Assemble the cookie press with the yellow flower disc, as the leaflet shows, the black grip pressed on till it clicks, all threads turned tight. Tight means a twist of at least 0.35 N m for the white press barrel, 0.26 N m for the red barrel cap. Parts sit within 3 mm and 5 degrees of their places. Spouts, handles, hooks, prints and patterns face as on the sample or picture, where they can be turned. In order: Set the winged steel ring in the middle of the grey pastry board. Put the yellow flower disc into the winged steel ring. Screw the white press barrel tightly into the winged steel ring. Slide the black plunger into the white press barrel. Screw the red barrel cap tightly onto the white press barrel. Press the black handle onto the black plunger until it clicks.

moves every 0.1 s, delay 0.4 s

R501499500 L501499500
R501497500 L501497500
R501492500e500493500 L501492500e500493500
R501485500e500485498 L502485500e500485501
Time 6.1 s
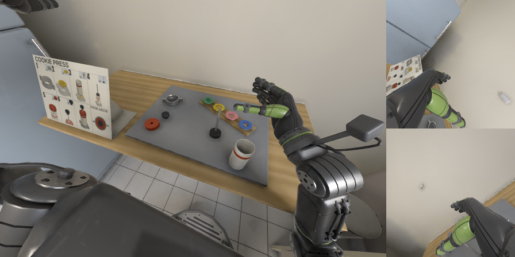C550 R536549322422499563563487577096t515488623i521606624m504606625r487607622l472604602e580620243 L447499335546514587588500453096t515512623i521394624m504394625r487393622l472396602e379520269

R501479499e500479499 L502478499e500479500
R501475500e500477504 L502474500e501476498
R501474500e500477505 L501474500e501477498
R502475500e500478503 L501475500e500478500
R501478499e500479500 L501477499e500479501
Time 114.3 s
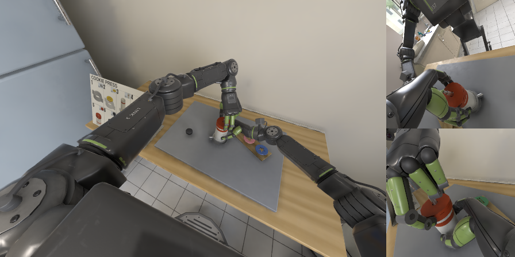C550 R535627352415553493492500600052t516513624i523580625m506580625r490543556l478542551e601590261 L536608352501600499485501599061t517491625i524415625m506416625r490457556l478458551e479556329

L499499497500494501500t500502500i500498500m500498500e496497502
L499499498500484501500t500504500i500496500m500496500
L499498498500472501500t499506500i499494500m500493500r500501501l500501501
L498499499500460501500t499506500i499495500r500501502
L497499499500452500500t499503500r500502506l501502505e441499510
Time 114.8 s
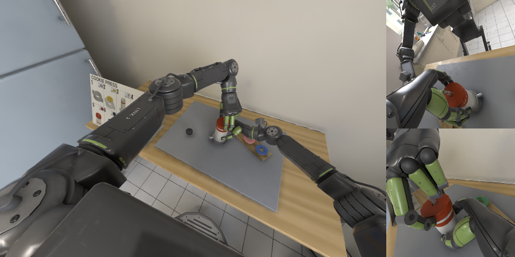C550 R535627352415553493492500600052t515513624i523580625m506580625r490543556l478542551e602590261 L536608352501600499485501599062t517492625i524415625m506415625r490457556l478458551e479556329

L497499499500449500500i500499500m500499500r500501504l501501504
L498498498500450500500r500502507l501502504
Re498500502 L500498498500453499500t499500500l501501503e462484499
L500498498500456499500r500501505e475473498
L500498499500462499500r500500502
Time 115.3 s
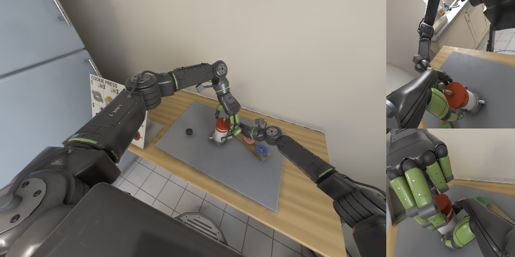C550 R535628352415553492491500600053t514512624i523580625m507580625r490543556l478542551e602590261 L536608351500600500434500575076t516499625i523408625m506408625r490458558l478460552e458556334

L500498499500467499500l500500502e496472497
L500499499500469499500
L500499498500470500500e505478497
L500499498500470500500l500499501e505496500
L500500499500469500500e504508502
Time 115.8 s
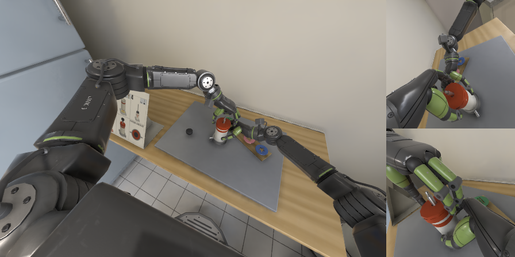C550 R535628352415553493491500600053t514512624i523580625m507580625r490543556l478542551e602590261 L536608351501600499400501501076t515499625i524408626m506408625r490460566l479461558e440545334

L500499500500467500500
L500498500500462500500
L500498499500456500500
L500499499500452500500
L500499499500450500500e543499499
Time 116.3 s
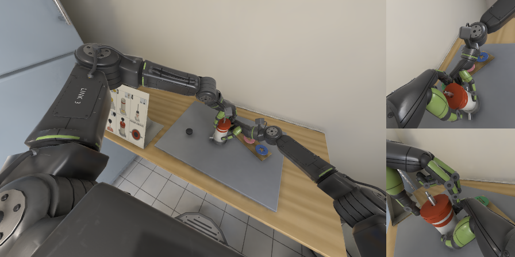C550 R535627352415553493491500600053t514512624i523580625m507580625r490543556l478542551e602590261 L535608350501600499415500448076t515499625i524408626m506408625r490460566l479461560e440538333

L500500499500449500500
L499500498500450501500
L499500498499458501500e539507494
L499499498499469501500
L499499499500482501500
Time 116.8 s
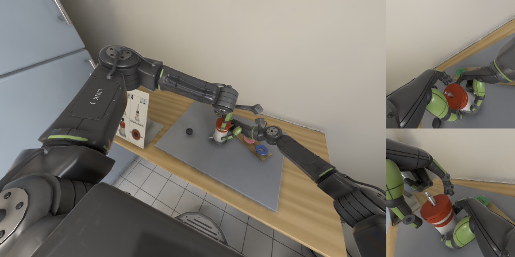C550 R535627352415553493491500600053t514512624i523580625m507580625r490543556l478542551e602590261 L535608351502600499479500402076t515499625i524408626m506408625r490460566l479461560e455538334

hold
hold
Rt502528495i500486498m499488497 L499499499
Lt500496500i500504500m500505500
L499499499500502499500t500489500i500511500m500512500
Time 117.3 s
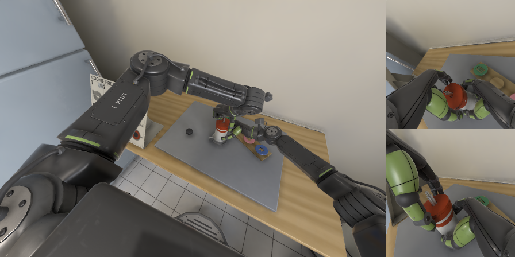C550 R535628352415553493491500600053t514512624i523580625m507580625r490543556l478542551e601590261 L535608351500600500544500410076t515499625i524408626m506408625r490460566l479461560e472541331

L499499499500505499500i500511500m500512500
L499499500500511500500t500490500i500511500m500512500
L500499499500520500500t500498500i500499500m500501499
L500499499500533500500t500491500i499502500m500503499r500500498l500500498e475492504
L499499499500545500500t500483499i499505500m500506498r500500497l501500497
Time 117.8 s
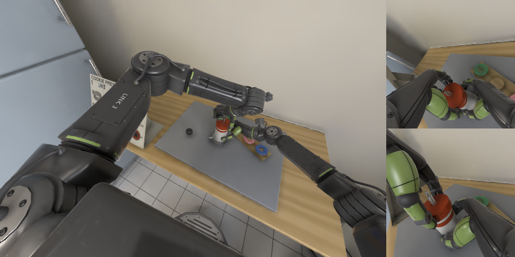C550 R535628352415553493491500600052t515512624i524580625m506580625r490543556l478542551e601590261 L535608351501600500543500409064t515493625i524414626m506414626r490460566l479461560e471541331

L499499499500550500500t500483499i499507500m501508499
L499499500500551500500t500482498i500508499m501510498r500500497l501499497e455502503
L499499500500552500500i500509499r500500497
L500499500500551500500l500500498e468497498
L500499500500544499500i499508500r500500497l500500498e479493497
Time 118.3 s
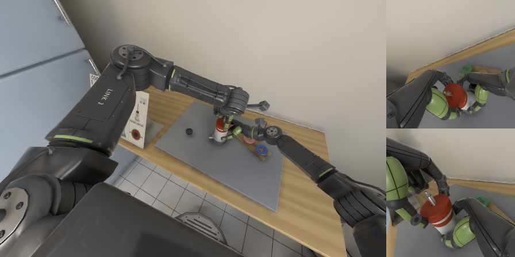C550 R535627352415553493491500600052t515512624i524580625m506580625r490543556l478542551e602590261 L535608351500600500487500401062t516492625i524415626m505415625r490460564l479461558e460538333

L500499500499536499500
L500498500499533500500m500509499r500499497l500499498
L500498500500532499500
L500499500500531499500e495529503
L500499500500531500500r499499499l500499498
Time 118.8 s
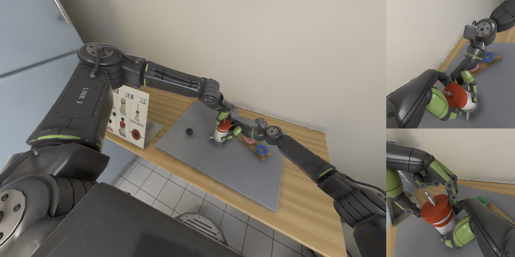C550 R535627352415553493492500600052t515512624i524580625m506580625r490543556l478542551e602590261 L535608350500600499415500447061t516492624i524416625m506416625r490460560l479460554e442537333

L500499499499534500500
L501499499499540500500
L501500499499544500500t498482499r500499499
L500500498500548500500
L500500498500551500500e553508498
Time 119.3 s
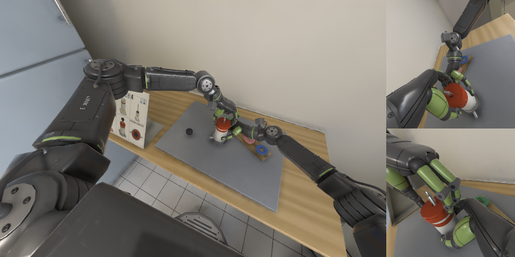C550 R535627352415553493492500600052t515512624i524580625m506580625r490543556l478542551e602590261 L536608351500600500400500503061t517492624i524416626m506416625r490459557l478459552e439547334

L501500498499553500500
L501499498499550501500t496482498r500499499
L500499497499541501500
L500499497500529501500
L499499497500515501500
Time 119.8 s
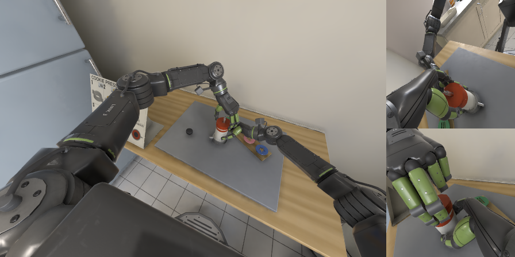C550 R536627352415553493492500600052t515512624i524580625m506580625r490543556l478542551e602590261 L536608351501600500437500577061t517492625i524416626m506416625r490458556l478458551e456556335

hold
hold
L499499497500501500500
hold
hold
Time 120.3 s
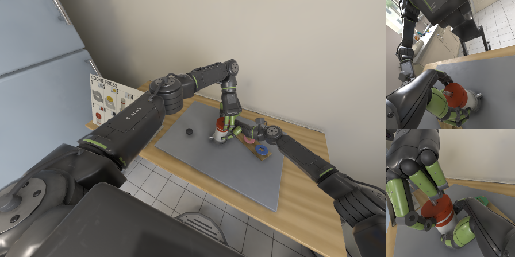C550 R535627352415553493492500600052t515513624i524580625m506580625r490543556l478542551e602590261 L536608352500600500486500599061t516491624i524416626m506416625r490457556l478458551e479556329

L500499497500499501500t498488499i499506499m501507499
Ri498486499m501488498 L500499497500495501500t499497500i500502500m500502500
L500499498500486501500t500501500i500499500m500499500
L499499498499476500500t500503500i500496500m499497500e472502510
L499499498499463500500t500505500i499495500m500494500r500500501
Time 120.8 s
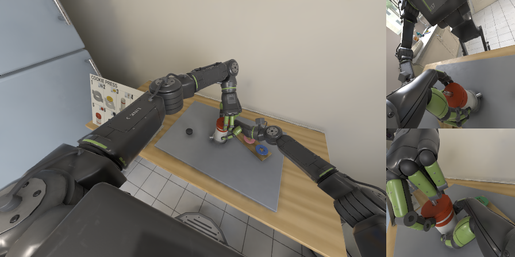C550 R535627352415553493492500600052t515513624i524580625m506580625r490543556l478542551e602590261 L536608352501600500486500599061t516491624i524416626m506415625r490457556l478458551e480556329

L498499499500453500500t500506500i499494500m500494500r500501502l500501501e444499512
L497499499500449500500i499496500r500502506l501502505
L497498498500449500500t499502500r500501504l500502504
L499499498500452500500t499500500r500503505l501502504e459488500
L500498498500455499500r500502504l501502503e470476498
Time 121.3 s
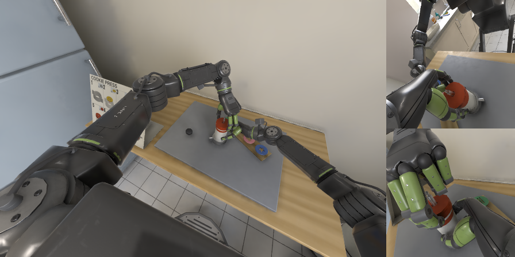C550 R535628352415553492491500600052t515513624i524580626m507580625r490543556l478542551e601590261 L536609351500600499445501584070t516496624i524411625m506411625r490457556l478458551e466557333

L500498498500460499500l501501503
L500498499500465499500r500500502e490473497
L500499499500468499500r500500502
L500499499500469499500r500499501l500499501
L499500498499469500500r500499501e504496500
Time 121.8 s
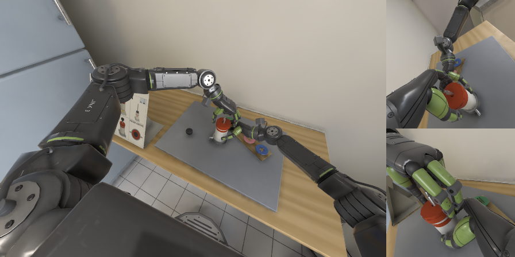C550 R535627352415553493491500600052t514513624i524580626m507580625r490543556l478542551e602590261 L536608351500600499401500511076t515499624i524408625m506408625r490461563l479462557e441550335

L499499498499468500500r500499501l500500501e504510502
L499499500500465500500l500500501
L500498500500460500500
Rt503527495i498486498m499488497 L500498499500454500500
L500499499500450500500
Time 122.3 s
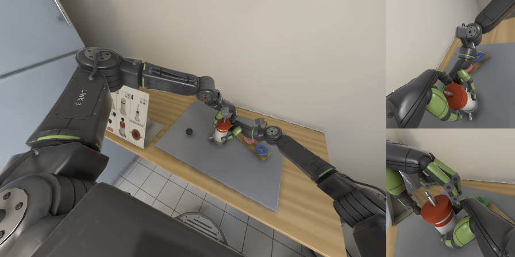C550 R535628352415553493491500600052t514512624i524580626m507580625r490543556l478542551e602590261 L535609350501600499411500454076t515499624i524408625m506408625r490460565l479461559e439540334

L500500499500449500500e545499499
L500499499500449501500
L499499499500450501500
L499499498500459501500
L499499498500470501500
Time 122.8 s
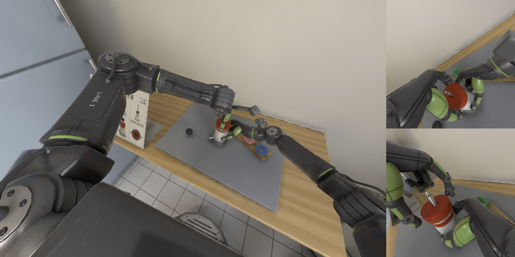C550 R535628352415553493491500600052t514512624i523580626m506580625r490543556l478542551e602590261 L535609351502600499472500404076t515499624i524408625m506408625r490460566l479461560e450542335

L499499498500484501500
Le507499498
hold
hold
L499500500499502500500t500495500i500506500m500506500
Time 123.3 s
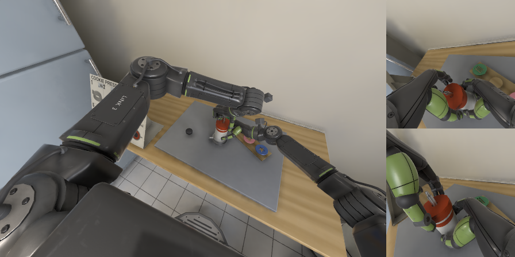C550 R535627352415553492491500600052t514512624i523580626m506580625r490543556l478542551e601590261 L535609351501600500543500410076t515499624i524408625m506408625r490460566l479461560e469544332

L499499500500505500500t500488500i500512500m500512500
L499499499500512499500i500512500m500512500
L499499499500521499500t500489500i500511500
L499499499500535500500t500496500i500502500m500502499r500500499e472494505
L499499499500546500500t500489500i499504500m500505499r500500497l501500498
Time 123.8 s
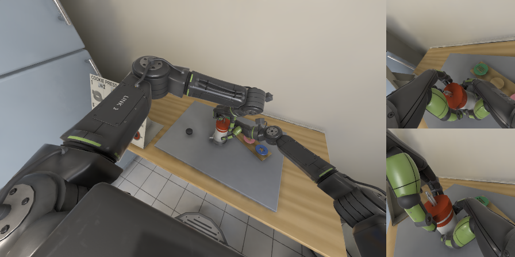C550 R535627352415553493491500600052t514512624i523580626m506580625r490543556l478542551e602590261 L535609351500600500542500409070t515496625i524411625m506411625r490460566l479461560e471544332

L499499499500550500500t501482498i499506499m500508498
L499499499500551500500t500482499i499507500r500500497l501500497e456500502
L499499500500551500500t500482498i500509499m500510498r500500497l501500497
L499499500500549499500e469500498
L500499500500543499500r500500497l500500498e480494497
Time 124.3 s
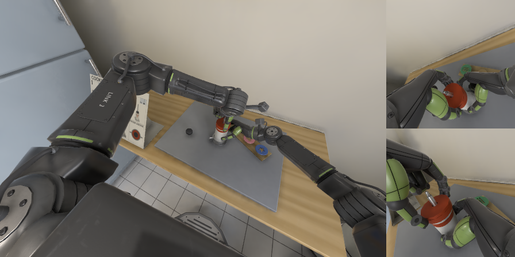C550 R535628352415553493491500600052t514512624i523580626m506580625r490543556l478542551e602590261 L535609351500600500485500401062t515492625i524416626m506415625r490460564l479461559e458542334

L500499500499537500500r500500497l500500498
L500499500499533500500
L500499500500533499500m500509499r500499497l500499498
L500499500500533499500e498525502
L500499500500533500500
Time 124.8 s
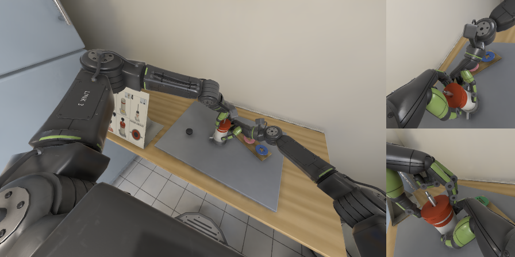C550 R535627352415553493491500600052t515512624i523580626m506580625r490543556l478542551e602590261 L535609350500600500415500448061t516492624i524416625m506416625r491460560l479461555e441541334

L500499499500535500500t499481499i499508500r499499499l500499499
L500499499500540500500
L500500499500544500500
L500500498500548500500r500499499l500499499
L500500498500551500500
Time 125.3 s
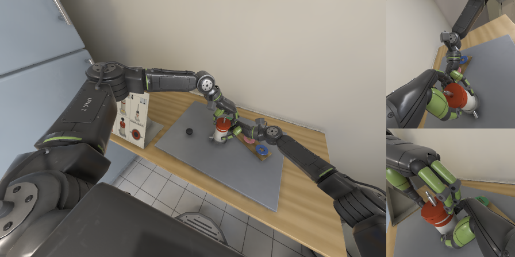C550 R536627352415553493492500600052t515512624i523580626m506580625r490543556l478542551e602590261 L536608351500600499400500506061t516492624i524417625m506416625r491459557l479460552e439549334

L500500498500552500500
L500500498500549501500t497482498r500499500e568498488
L500500497500540501500
L500499497500528501500
Rt501528495 L499499497500515501500
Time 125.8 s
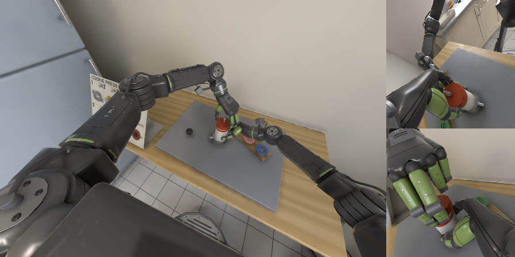C550 R536627352415553493492500600052t515512624i523580626m506580625r490543556l478542551e602590261 L536608351501600500438501579061t516492625i524416625m506416625r490458556l478458551e457558335

hold
hold
L499499498501499501500t497484499i499508500m501508499
L500499498501496501500t498493500i500504500m500504500
L500499499500486501500t500501500i500499500m500499500
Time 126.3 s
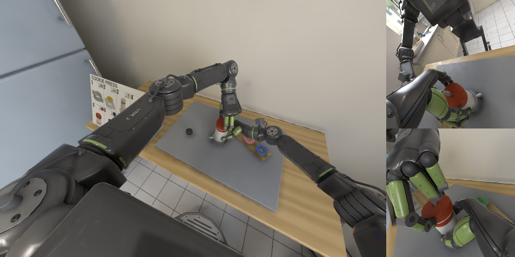C550 R535627352415553493491500600052t515512624i523580626m506580625r490543556l478542551e602590261 L536609352501600499486501599061t516492624i524416625m506416625r490457556l478458551e479557329

L500500499500475501500t500503500i500497500m499498500e471501509
L498499499500463501500t501505500i499496500m500495500
L497499499500454501500t500506500i499494500m500493500r500502502l500501501
L497499499500449500500t500504500m500495500r500501504l501502505e441498507
L498498498500449500500t499502500r500503505l500501504
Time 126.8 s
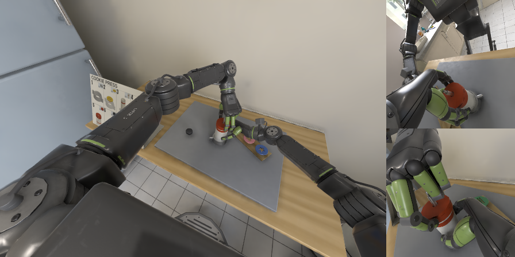C550 R535627352415553492491500600052t514512624i523580626m506580625r490543556l478542551e601590261 L536609352501600499472501596064t516493624i525414625m506415626r490457556l478458551e476558331

L498498498500452500500t499500500r500501506l500501503
L499499499500456499500l500500502e469481499
L500499499501460499500r500500504
L500498499501464499500l501500502
L500499498500467499500r500500502e499476498
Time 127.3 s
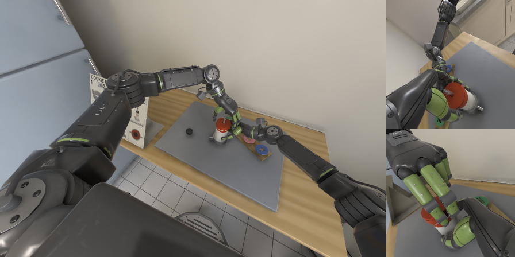C550 R535627352415553492491500600052t514512624i523580626m506580625r490543556l478542551e602590261 L536608351500600499409500542076t516499624i524408626m506409626r490459561l478460555e448556335

L500499498499468500500l500500502e501480498
L499499498499468500500e505495500
L499499499500467500500
L499499500500464500500l500500501
L500498500500458500500
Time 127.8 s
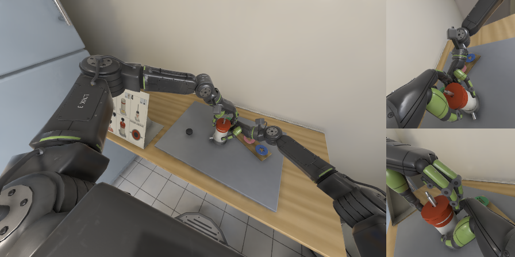C550 R535627352415553492491500600053t514512624i523580626m506580625r490543556l478542551e602590261 L536609351501600499403501475075t515499624i524408625m506409626r490460566l479460557e438544334

L500499499500453500500
L501499499500450500500l501501501e540499501
L500499499500449500500
L500498499500448501500
L499499498500451501500e546504494
